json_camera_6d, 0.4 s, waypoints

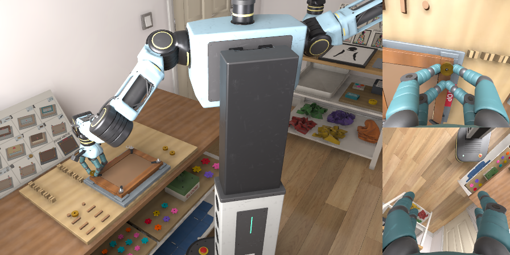R 481 -331 1339, 4 84 55, -99 11 -10, 112, tips 19 -66 131, 19 66 131, -19 66 131, -19 -66 131. L -373 165 1285, 4 84 55, -88 -23 41, 17, tips 18 18 130, 19 -16 130, -19 -6 131, -19 4 131. Base. Camera 904, -4 -83 -55
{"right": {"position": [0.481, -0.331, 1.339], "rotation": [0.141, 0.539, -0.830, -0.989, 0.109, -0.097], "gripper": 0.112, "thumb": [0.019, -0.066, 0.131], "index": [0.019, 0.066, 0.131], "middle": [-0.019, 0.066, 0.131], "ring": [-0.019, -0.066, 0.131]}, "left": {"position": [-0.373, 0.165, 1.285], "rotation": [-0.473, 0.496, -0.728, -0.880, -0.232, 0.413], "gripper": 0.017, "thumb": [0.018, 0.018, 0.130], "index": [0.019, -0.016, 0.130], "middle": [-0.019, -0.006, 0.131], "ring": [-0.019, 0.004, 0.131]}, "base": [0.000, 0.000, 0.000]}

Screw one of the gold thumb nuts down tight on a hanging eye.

{"right": {"position": [0.481, -0.331, 1.339], "rotation": [0.141, 0.539, -0.830, -0.989, 0.109, -0.097], "gripper": 0.112, "thumb": [0.019, -0.066, 0.131], "index": [0.019, 0.066, 0.131], "middle": [-0.019, 0.066, 0.131], "ring": [-0.019, -0.066, 0.131]}, "left": {"position": [-0.369, 0.166, 1.283], "rotation": [-0.715, 0.409, -0.566, -0.697, -0.368, 0.615], "gripper": 0.003, "thumb": [0.019, 0.004, 0.125], "index": [0.018, 0.007, 0.119], "middle": [-0.019, 0.019, 0.116], "ring": [-0.019, -0.021, 0.115]}, "base": [0.000, 0.000, 0.000]}
